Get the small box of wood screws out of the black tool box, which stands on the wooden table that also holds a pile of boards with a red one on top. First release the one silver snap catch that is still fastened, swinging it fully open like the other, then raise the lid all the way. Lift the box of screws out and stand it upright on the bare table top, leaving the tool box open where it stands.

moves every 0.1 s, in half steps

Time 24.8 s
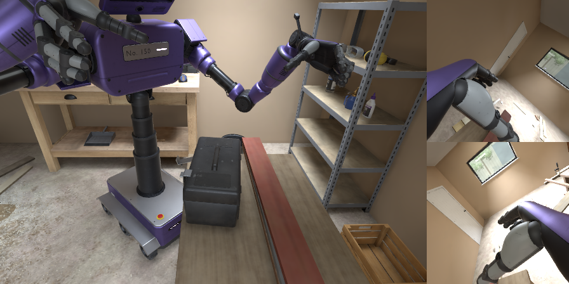C530 R445520394589536471468503405168t526482716i537682718m507683719r478684713l451681680e308562400 L598550485449532420417507556168t526518716i537318718m507317719r478316713l451319680e551627612

R499500503 L496498502
R508508498495496503500
R523526493487490505500
R536544486479484507500 L499498503
R541554488475480508500
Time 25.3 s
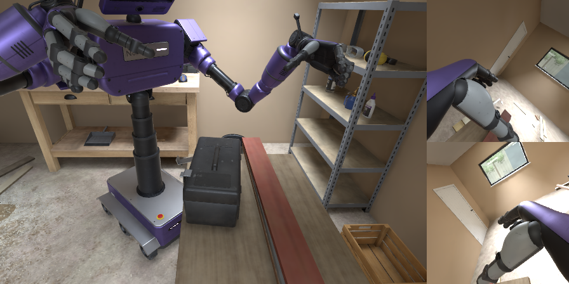C530 R452527392589538475477490403168t526481716i537682718m507683719r478684713l451681680e302566402 L598550485449532421417506556168t526518716i537318718m507317719r478316713l451319680e551627612

R541556492473478509500
R538558496473480509500e456526516
R534558500474480507500
R531558504474480507500
R531560507473480509500
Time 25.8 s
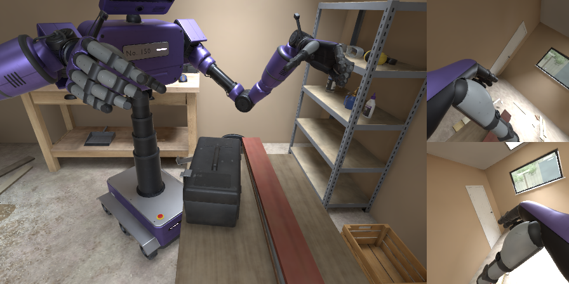C530 R464544392589542484501463407168t526481716i537682718m507683719r478684713l451681680e288569408 L598550485449532421417506556168t526518716i537318718m507317719r478316713l451319680e551627612

R530560509473480509500
R528560515475482508500
R524558519475482508500
R521558523476480510500
R520558526476480510500e504516500
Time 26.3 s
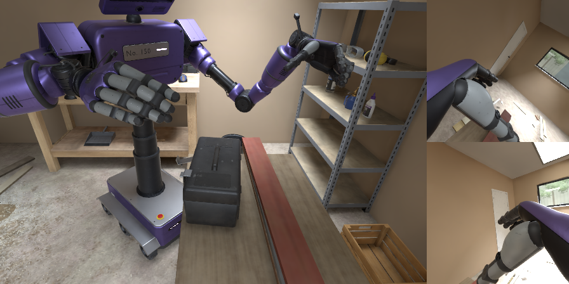C530 R472561396587549490524441423168t526481716i537682718m507683719r478684713l451681680e281572411 L598550485449532421417506556168t526518716i537318718m507317719r478316713l451319680e551627612

R520558530476480510500
R518556536476480510500
R513560538476480510500
R510560542476480510500
R509558547474480511500
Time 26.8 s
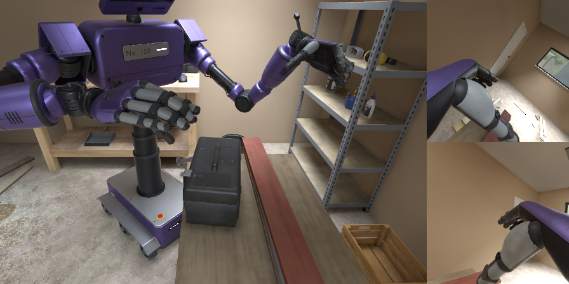C530 R477578407583556493544428447168t526481716i537682718m507683719r478684713l451681680e280574412 L598550485449532421417506556168t526518716i537318718m507317719r478316713l451319680e551627612

R508558550474478511500
R506558555476478510500
R503562559477480512500
R499560564475480513500
R499558568475478513500e521508489
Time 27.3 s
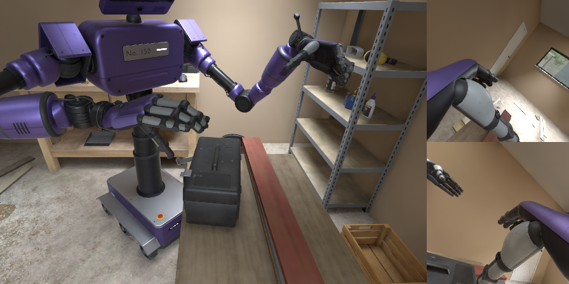C530 R479595422577563493560423478168t526481716i537682718m507683719r478684713l451681680e280577413 L598550485449532420417506556168t526518716i537318718m507317719r478316713l451319680e551627612

R495554565479480511500e526506489
R495548559482482509500e526506489
R494532541488488506500
R496512518496494505500
hold
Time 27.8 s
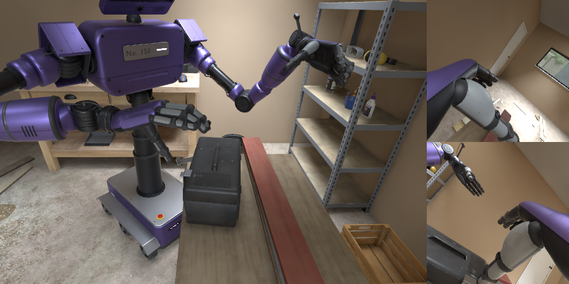C530 R478604433574566492566425495168t526481716i537682718m507683719r478684713l451681680e282577412 L598550485449532420417507556168t526518716i537318718m507317719r478316713l451319680e551627612

hold
hold
hold
hold
R496500505
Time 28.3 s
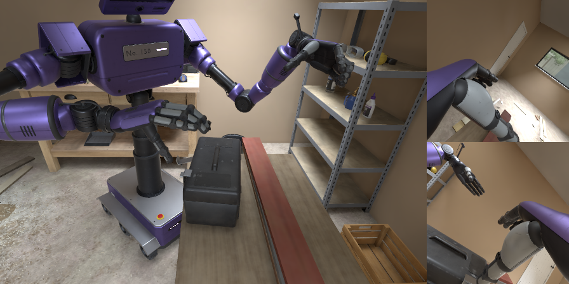C530 R478604433574567493567426494168t526481716i537682718m507683719r478684713l451681680e282576412 L598550485449532420417506556168t526518716i537318718m507317719r478316713l451319680e551627612

hold
R495498503
R496498502
hold
R504500500
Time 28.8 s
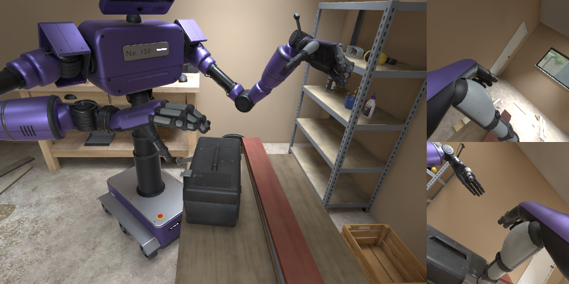C530 R478604433574567493567426494168t526481716i537682718m507683719r478684713l451681680e281576412 L598550485449532420417506556168t526518716i537318718m507317719r478316713l451319680e551627612

R527506500500500504500
R551512498502500508500
R570514496501500511500
R576514495501500511500
R577512496500502509500
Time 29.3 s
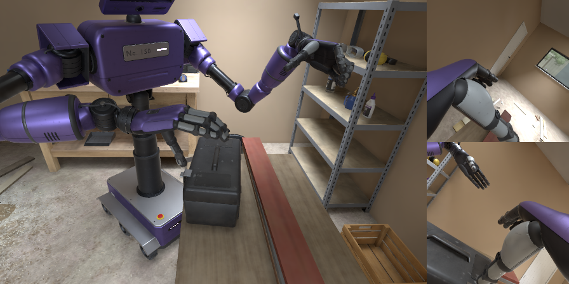C530 R495609432567574495574433494168t526481716i537682718m507683719r478684713l451681680e299577405 L598550485449532420417506556168t526518716i537318718m507317719r478316713l451319680e551627612

R572514496499502507500
R553522498498502505500
R530530498499502503500e553520493
R513532500500502500500e536526500
R506530499e523528501
